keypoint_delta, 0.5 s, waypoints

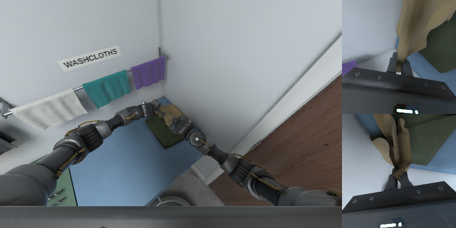R 25 657 475, -19 70 69, -73 37 -57, 9. L -86 656 611, 28 63 73, -54 73 -42, 12. Base. Head 0 50. Camera 1621, 0 77 64, 100 0 0

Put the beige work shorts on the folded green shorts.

R451558462496508491503504496 L448559464503500498498509493 B500500500
